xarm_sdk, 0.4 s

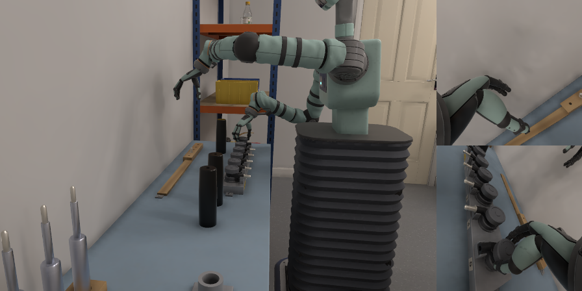R 405 -193 77, 0 0 -100, 76 65 0, 45, tips 13 10 104, 18 67 105, 3 69 105. L 609 38 293, 0 0 -100, -99 -12 0, 70, tips 13 2 105, 18 -80 105, 4 -81 106. Base. Camera 285 1375 451, 14 -96 -25, -99 -15 1
right.set_servo_cartesian([404.8, -193.4, 76.8, 180.0, -0.1, 130.2])
right.set_gripper_position(476)
right.move_thumb(13.0, 10.0, 104.5)
right.move_index(18.1, 66.9, 105.1)
right.move_middle(2.9, 68.5, 105.2)
left.set_servo_cartesian([609.2, 37.7, 292.9, -180.0, -0.1, -83.2])
left.set_gripper_position(734)
left.move_thumb(13.0, 1.7, 104.9)
left.move_index(18.2, -80.1, 105.4)
left.move_middle(3.7, -80.9, 105.6)
base.move(0.0, 0.0, 0.0)

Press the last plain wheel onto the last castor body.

right.set_servo_cartesian([405.5, -193.1, 81.4, 180.0, -0.1, 130.1])
right.set_gripper_position(627)
right.move_thumb(12.6, 1.3, 103.5)
right.move_index(18.1, 77.1, 105.1)
right.move_middle(2.9, 77.9, 105.2)
left.set_servo_cartesian([609.4, 37.5, 292.7, -180.0, 0.0, -83.2])
left.set_gripper_position(739)
left.move_thumb(12.8, 1.7, 104.9)
left.move_index(18.2, -80.3, 105.4)
left.move_middle(3.8, -81.1, 105.7)
